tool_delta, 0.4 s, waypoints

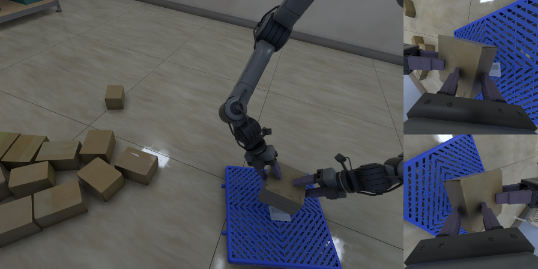R 310 640 433, 57 78 -26, 70 -63 -33, 47. L 410 641 389, -57 78 26, 71 63 -31, 50. Base. Camera 835, 7 72 69, 100 -9 0

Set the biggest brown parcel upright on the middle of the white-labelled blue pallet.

R475480549498500500498 L473531536502500501498 B500500500
